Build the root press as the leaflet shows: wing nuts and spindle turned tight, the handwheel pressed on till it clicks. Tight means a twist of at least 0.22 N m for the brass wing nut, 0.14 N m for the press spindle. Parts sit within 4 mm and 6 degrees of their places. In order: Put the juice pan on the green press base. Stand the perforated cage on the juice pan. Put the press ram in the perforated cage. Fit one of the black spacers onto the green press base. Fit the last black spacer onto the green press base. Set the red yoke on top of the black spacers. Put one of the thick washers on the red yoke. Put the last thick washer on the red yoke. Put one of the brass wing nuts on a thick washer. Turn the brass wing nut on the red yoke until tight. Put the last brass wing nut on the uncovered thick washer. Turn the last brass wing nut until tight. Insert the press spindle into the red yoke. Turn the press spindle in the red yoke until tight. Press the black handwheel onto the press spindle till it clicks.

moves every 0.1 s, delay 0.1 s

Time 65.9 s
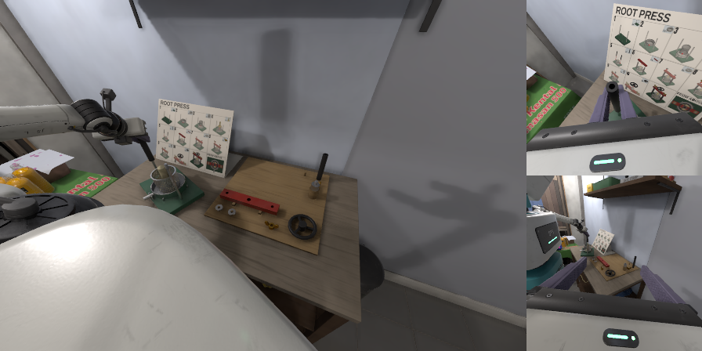C541 R605537234445518582584507555128e600581153 L386588401481566573596499526019e380523281 E543541

L500502500
L500502500499500501500
hold
L500501500500500500500
L500502500
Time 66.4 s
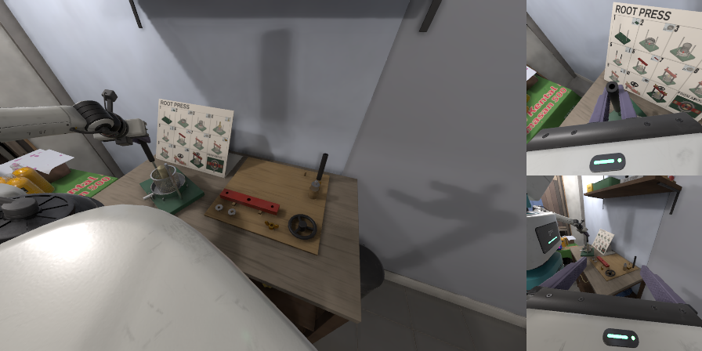C541 R605537234445518582584507555128e600581153 L386589401481566573596499526019e380524282 E543541

L500502500
L500502500500500499500
L500502500
L500503500
L500504500499500499500
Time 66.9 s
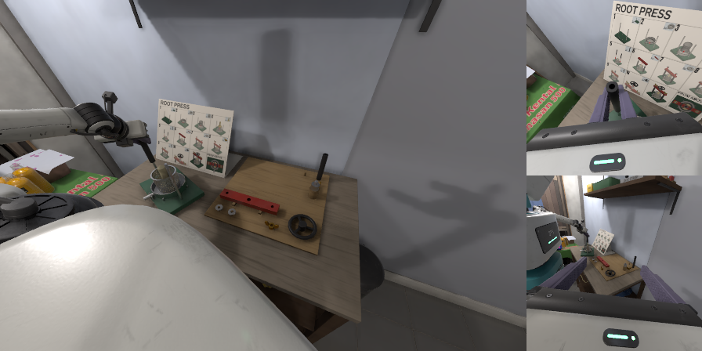C541 R605537234445518582584507555128e600581153 L386590401481566573596499526019e380524282 E543541

L500503500
L500503499
L500504499499500500500
hold
L500501500
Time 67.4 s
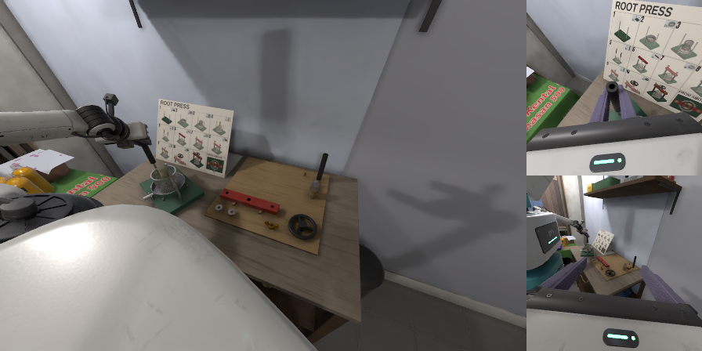C541 R605537234445518582584507555128e600581153 L386591401481566573596499526019e380524282 E543541

L500502500
hold
L500502500500500500500
L500503500
L500501500
hold
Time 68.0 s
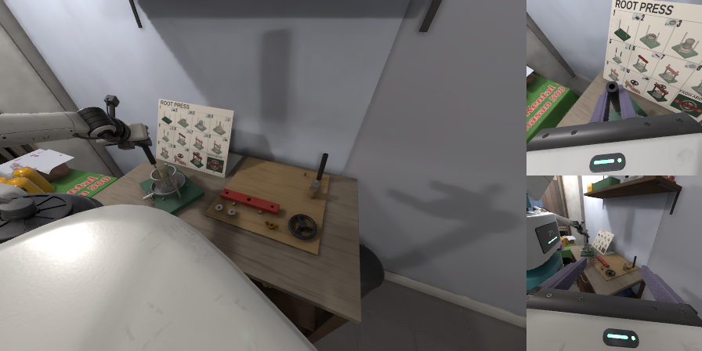C541 R605537234445518582584507555128e600581153 L386592401481565573596499526019e380525282 E543541

hold
L500510500
L500521500
L500529500
L500532500
L500528500
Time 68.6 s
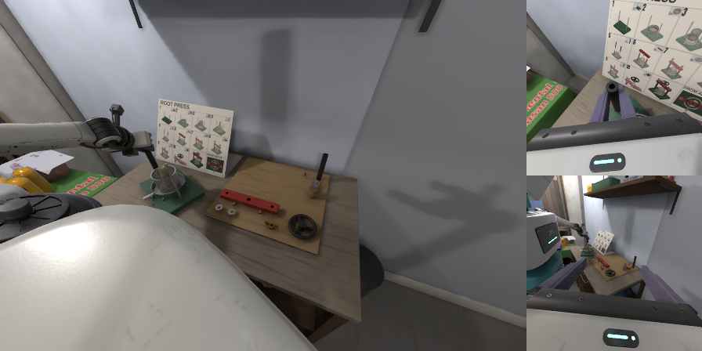C541 R605537234445518582584507555128e600581153 L386602401481565573596499526019e380529285 E543541

L500522500
L499516500
L499513500
L500508500
hold
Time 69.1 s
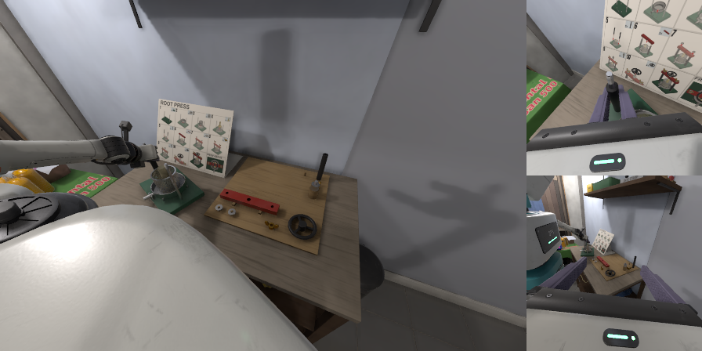C541 R605537234445518582584507555128e600581153 L386612400481565573597499526019e380533287 E543541

hold
L500500500500501500512
hold
L499500500
hold
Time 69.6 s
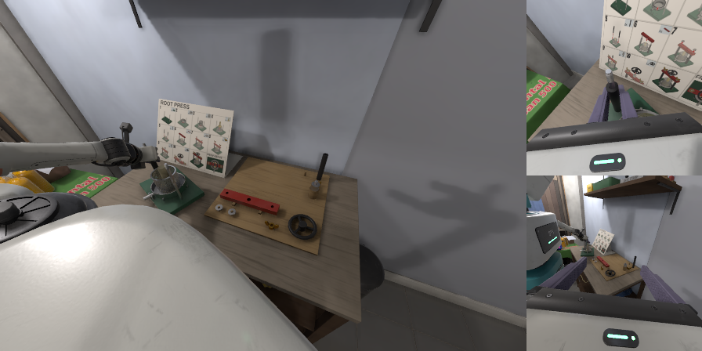C541 R605537234445518582584507555128e600581153 L386612400481565574597499525031e380533287 E543541

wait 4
L501500500
hold
hold
hold
L503493492
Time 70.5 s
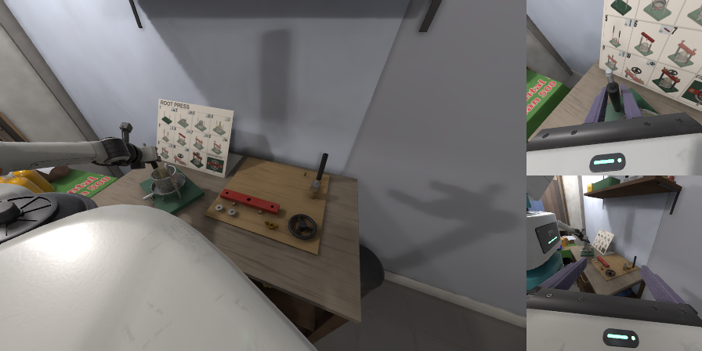C541 R605537234445518582584507555128e600581153 L386612400481565574597499525031e380533287 E543541

L505484482
L507475471
L511468465
L519465464499502500500
L529464466498505500518
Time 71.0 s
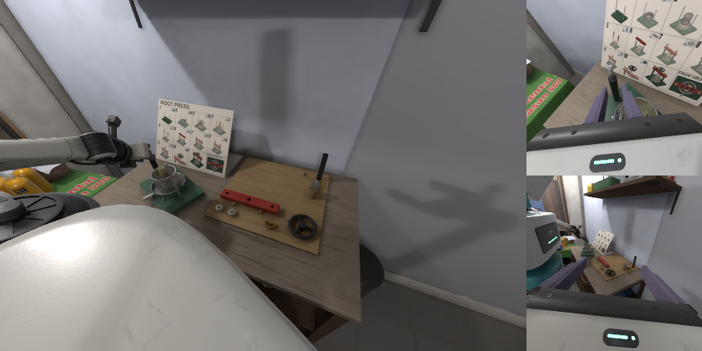C541 R605536234445518582584507555128e600581153 L392598385482565574597499524031e378525271 E543541

L540466471498508500500
L548470477498510500500
L554475482497512500500
L558480485497514500500
L562487490497515500500
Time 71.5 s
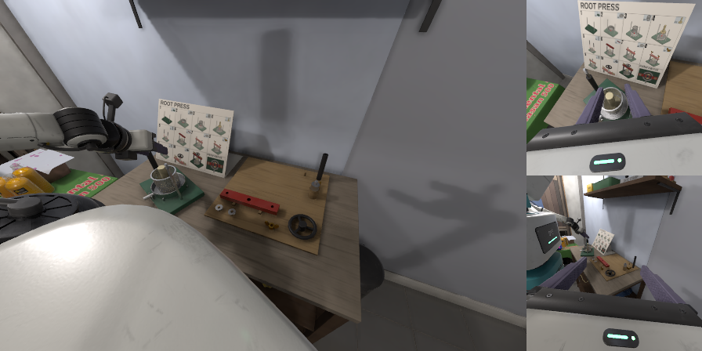C541 R605537234445518582584507555128e600581153 L421581371498569573600501502049e380514263 E543541

L563494495497516500500
L564500500496516500500
L564503501496516500500
L564504501497516500500
L563504501497516499500
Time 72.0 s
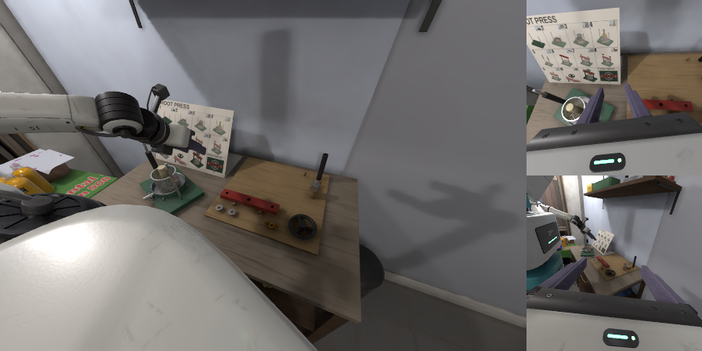C541 R605537234445518582584507555128e600581153 L453581371516573566597501475049e382516284 E543541

L563504502497515499500
L563504502498514500500
L563503501498513500500
L563503501498512500500
L562503501498509500500
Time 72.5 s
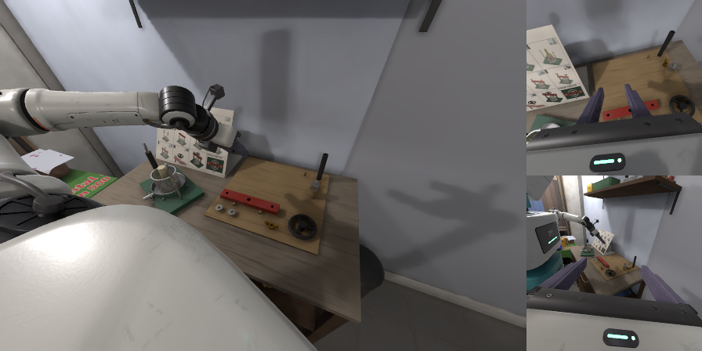C541 R605537234445518582584507555128e600581153 L492583371533577555586499449049e394531313 E543541

L562504501499506500500
L562504501
L562503501500501499500
L562503502e563530527
L561504503e563520520
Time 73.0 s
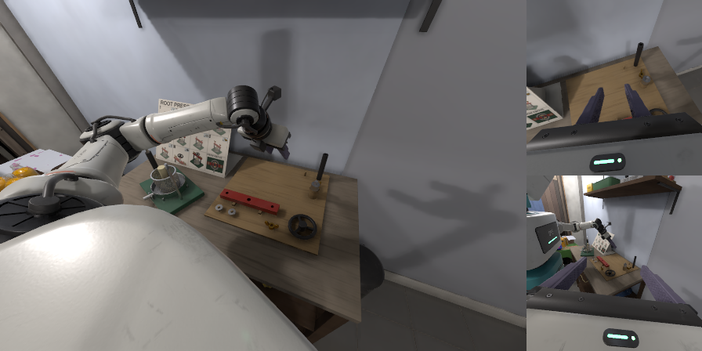C541 R605537234445518582584507555128e600581153 L526586372535577552584498446049e427554335 E543541

L560507506
L559511510
L555517517
L551521523
L543525527
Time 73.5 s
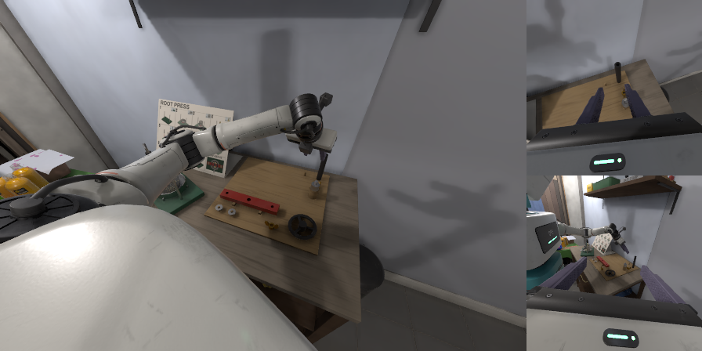C541 R605537234445518582584507555128e600581153 L554593379535578552584499446049e458561338 E543541

L535526529501501499500
L525522525
L516516519
L508509510
L502503504
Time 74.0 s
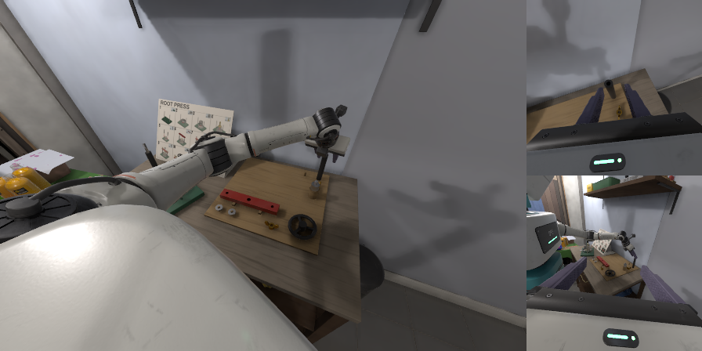C541 R605537234445518582584507555128e600581153 L566603390535577553584499445049e471563336 E543541

hold
hold
L500506505501499500500
L501511510
L502515512501499500500
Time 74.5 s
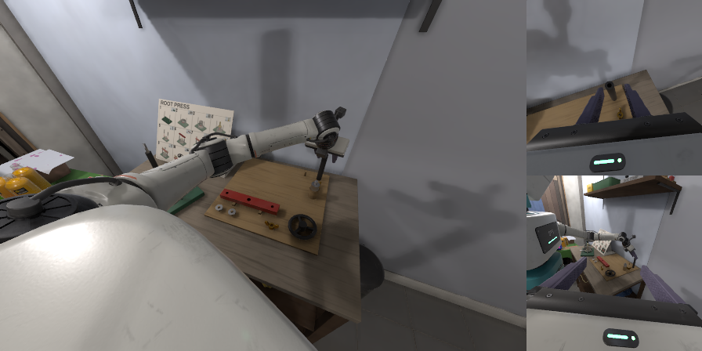C541 R605537234445518582584507555128e600581153 L567606393535577554584499446049e471564336 E543541

L502517514501499500500
L502518512
L502516509500499500500
L502515506
L503513504
